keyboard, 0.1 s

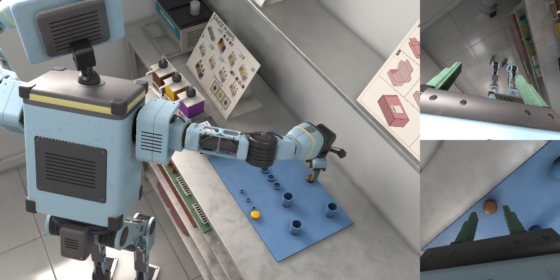R 423 1516 1138, 0 100 -1, 2 -1 -100, 52. L -562 1170 1469, 0 100 0, 97 0 -22, 110. Base. Camera 1578, 1 76 65, 100 -1 0

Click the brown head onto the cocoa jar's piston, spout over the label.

R> f1
